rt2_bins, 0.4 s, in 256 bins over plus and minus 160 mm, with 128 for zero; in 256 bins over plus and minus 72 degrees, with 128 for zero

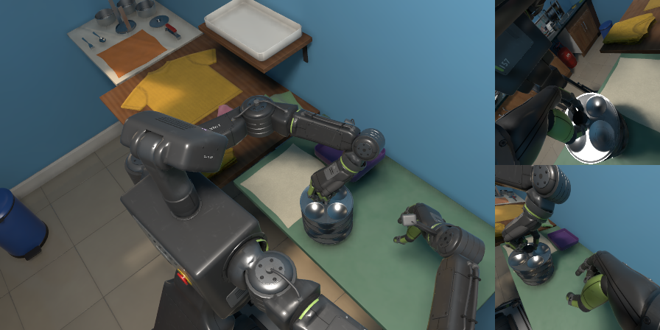R 383 -292 226, -22 45 -86, 90 43 0, 23, tips 15 20 124, 15 74 126, 6 43 74, -10 40 66, -21 39 59. L 371 -68 180, 0 2 -100, 83 -55 -1, 23, tips 15 -28 124, 24 -65 125, 7 -66 125, -10 -43 56, -22 -42 51. Base. Camera -121 -529 1182, 33 55 -77, 72 -67 -18

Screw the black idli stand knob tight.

0 128 128 128 128 128 128 194 128 128 128 128 128 128 128 128 128 128 128 128 128 128 128 128 128 130 128 129 128 229 126 147 134 130 117 131 129 117 131 128 128 128 128 128 128 128 128 128
